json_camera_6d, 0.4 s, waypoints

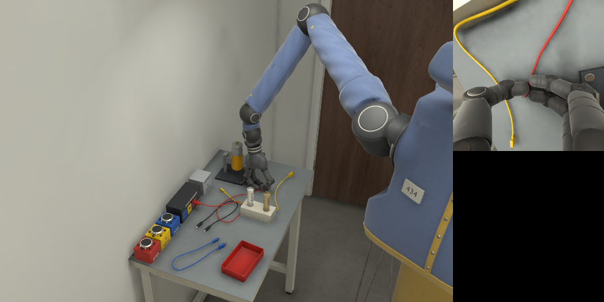R 151 164 2022, 18 91 38, -69 -16 70, 0, tips 0 -11 155, 15 10 158, -15 11 158. Base. Camera 1243, -2 -84 -54
{"arm": {"position": [0.151, 0.164, 2.022], "rotation": [-0.699, 0.392, -0.598, -0.693, -0.163, 0.703], "gripper": 0.000, "thumb": [0.000, -0.011, 0.155], "index": [0.015, 0.010, 0.158], "middle": [-0.015, 0.011, 0.158]}, "base": [0.000, 0.000, 0.000]}

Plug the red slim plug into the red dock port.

{"arm": {"position": [0.152, 0.169, 2.014], "rotation": [-0.693, 0.400, -0.600, -0.699, -0.168, 0.695], "gripper": 0.008, "thumb": [0.000, -0.017, 0.159], "index": [0.015, 0.014, 0.160], "middle": [-0.015, 0.013, 0.160]}, "base": [0.000, 0.000, 0.000]}
